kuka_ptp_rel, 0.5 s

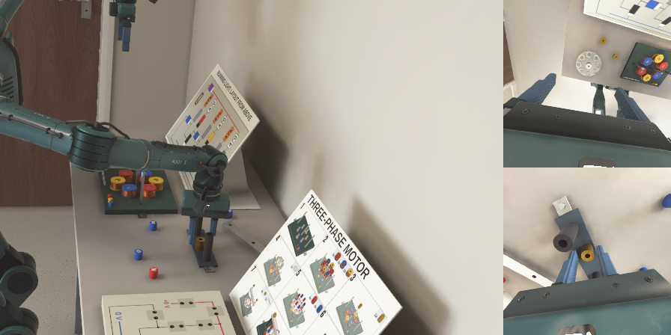R joints 85 38 -101 62 94 -76 124, 579 -307 34, -1 1 -100, -98 19 1, 36. L joints 143 54 -127 89 118 -98 28, 448 348 333, 0 0 -100, 0 -100 0, 110. Torso joints 345. Base. Camera 188 -1735 896, 30 86 -41, 95 -27 13

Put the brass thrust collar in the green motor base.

R: PTP_REL {A1 -0.36, A2 -0.15, A3 0.01, A4 -0.34, A5 -0.07, A6 0.30, A7 -0.19}
R: GRIP(0.0)
